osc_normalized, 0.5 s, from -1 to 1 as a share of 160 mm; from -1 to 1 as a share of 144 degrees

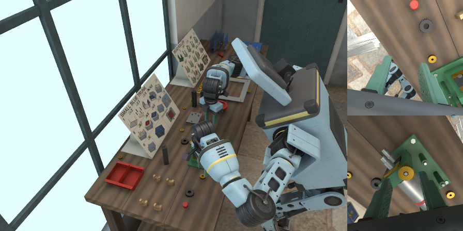R 442 73 185, 1 -1 -100, -88 47 -1, 42. L 379 401 201, -1 0 -100, 72 -70 -1, 42. Base. Camera 156 1114 1083, 33 -71 -62, -93 -37 -7

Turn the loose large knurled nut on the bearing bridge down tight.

[-0.001, 0.004, -0.075, 0.004, 0.002, 0.071, 0.24, 0.000, 0.000, 0.000, 0.000, 0.000, 0.000, 0.24, 0.000, 0.000, 0.000]
